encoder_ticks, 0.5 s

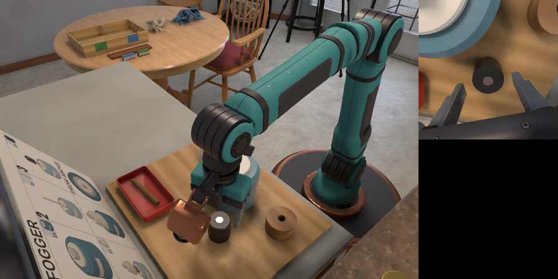R joints 15 11 86 0 83 -20, 747 -182 86, 0 0 -100, -9 100 0, 70. Camera 1109 20 635, -65 -41 -63, -53 85 -1
2217,2172,3029,2048,2988,1821,70

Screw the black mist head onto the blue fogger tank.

2217,2174,3070,2048,2944,1821,70
